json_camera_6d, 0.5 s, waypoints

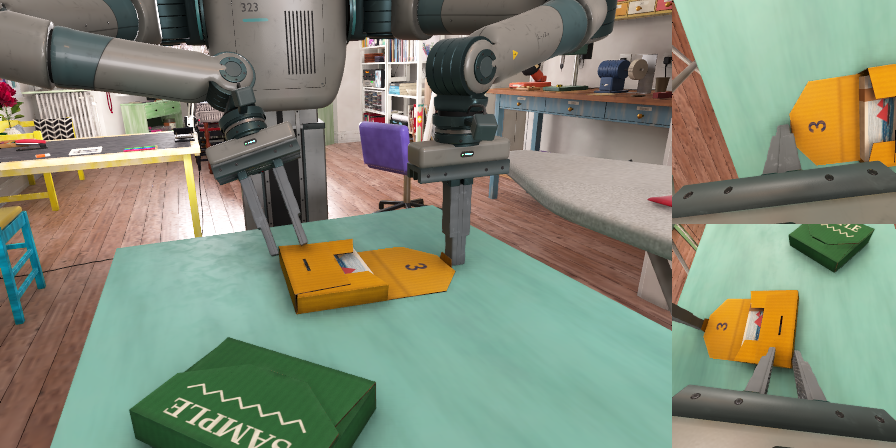R -71 27 676, 35 93 -10, -93 34 -11, 33. L 173 44 676, 5 94 33, -97 13 -20, 0. Base. Camera 280, -4 -95 -33
{"right": {"position": [-0.071, 0.027, 0.676], "rotation": [0.071, -0.136, -0.988, -0.933, 0.342, -0.114], "gripper": 0.033}, "left": {"position": [0.173, 0.044, 0.676], "rotation": [0.235, 0.310, -0.921, -0.971, 0.127, -0.204], "gripper": 0.000}, "base": [0.000, 0.000, 0.000]}

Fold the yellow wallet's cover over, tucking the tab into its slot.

{"right": {"position": [-0.071, 0.030, 0.678], "rotation": [0.074, -0.131, -0.989, -0.934, 0.339, -0.115], "gripper": 0.033}, "left": {"position": [0.173, 0.042, 0.674], "rotation": [0.234, 0.312, -0.921, -0.971, 0.127, -0.204], "gripper": 0.000}, "base": [0.000, 0.000, 0.001]}
